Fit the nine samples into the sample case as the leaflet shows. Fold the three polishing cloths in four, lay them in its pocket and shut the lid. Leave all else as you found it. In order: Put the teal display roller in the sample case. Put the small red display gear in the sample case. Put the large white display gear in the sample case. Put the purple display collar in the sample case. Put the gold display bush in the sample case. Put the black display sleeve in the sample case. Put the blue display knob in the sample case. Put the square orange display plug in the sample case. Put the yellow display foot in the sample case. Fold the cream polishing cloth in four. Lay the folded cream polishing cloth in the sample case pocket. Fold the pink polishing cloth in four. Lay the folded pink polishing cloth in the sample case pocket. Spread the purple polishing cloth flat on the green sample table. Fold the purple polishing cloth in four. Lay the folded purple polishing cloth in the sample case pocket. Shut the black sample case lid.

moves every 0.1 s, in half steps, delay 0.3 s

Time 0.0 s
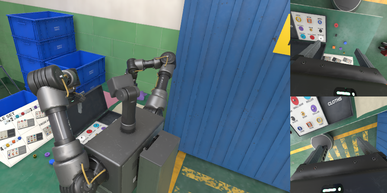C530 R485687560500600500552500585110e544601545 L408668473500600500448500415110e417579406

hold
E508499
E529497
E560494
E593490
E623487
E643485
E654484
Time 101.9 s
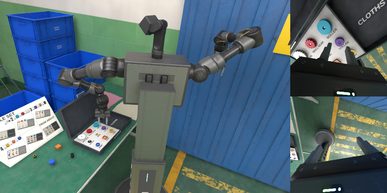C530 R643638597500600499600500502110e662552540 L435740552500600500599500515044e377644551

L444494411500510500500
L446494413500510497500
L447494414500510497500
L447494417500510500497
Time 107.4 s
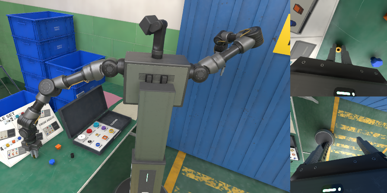C530 R643638597500600499600500502110e662552540 L336758479500600499598500480017e369641505

L565436494502498499500
L575452504502496499500
L588472517500494497500
L594484525499494498500
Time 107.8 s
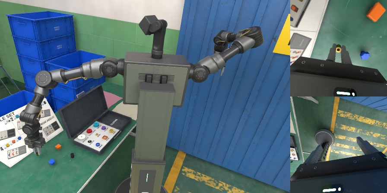C530 R643638597500600499600500502110e662552540 L346747478499600500598501480017e364625509

L594486528499494498500
L595484526500492500500
L597484525502492499500
L597484525502492499500
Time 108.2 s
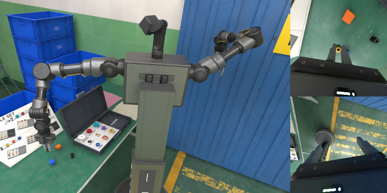C530 R642638597500600499600500502110e662552540 L364742482500600499599500484017e362617511

L594486528502492499500
L584492541500492500500
L572500555499490498500
L564504561499488498500
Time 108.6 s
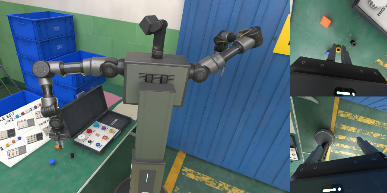C530 R643638597500600499600500502110e662552540 L383739487500600500600500490017e362615511

L563504563500488500500
L566502563500488500500
L563502563500490500500
L563504563502490499500
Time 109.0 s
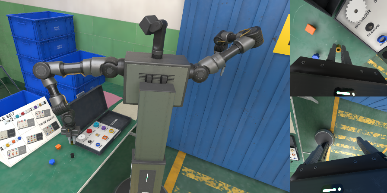C530 R643638597500600499600500502110e662552540 L397739499500600500600500498017e362617513

L564504564502490499500e507538525
L557502562500490500500
L548502564500490500500
L545502559499490498500
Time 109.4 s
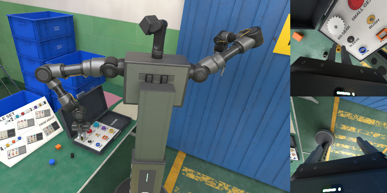C530 R643638597500600499600500502110e662552540 L410740511500600500600500505017e363623516

L546502561499492498500
L546502561498492501500
L543504558498492501500
L530510540
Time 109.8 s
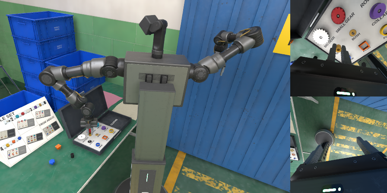C530 R643638597500600499600500502110e662552540 L420740524501600500599499512017e365630522

L515518522500498500500
L507522512
L506520508
L504514505
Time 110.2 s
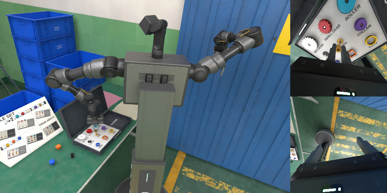C530 R643638597500600499600500502110e662552540 L426742532500600499599500515017e368637529

hold
hold
hold
hold
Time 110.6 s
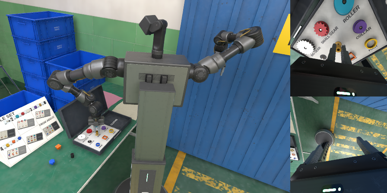C530 R643638597500600499600500502110e662552540 L427745534500600500599500515017e369640531

hold
hold
hold
L502498499
hold
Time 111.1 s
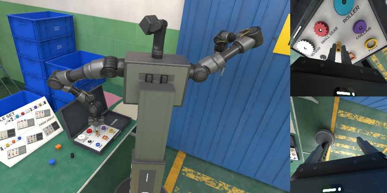C530 R643638597500600499600500502110e662552540 L427745534500600500599500515017e369640531

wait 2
L497504500
L497506500
L497508500
L500508500
